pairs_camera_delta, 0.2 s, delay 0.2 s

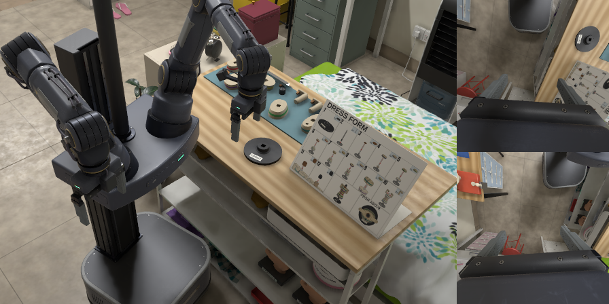R -293 121 1165, -3 73 68, 56 -55 61, 110. L 50 -72 1405, -6 71 70, 57 -55 60, 101. Base. Camera 1320, 3 -73 -68

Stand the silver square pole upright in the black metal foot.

R: position x=+0 y=+0 z=+0 rotation rx=-0.1 ry=+0.0 rz=+0.0 | L: position x=+15 y=-43 z=+108 rotation rx=+4.3 ry=-1.3 rz=+3.8 grip=-62 | base forward=+0 left=+0 turn_left=+0.0
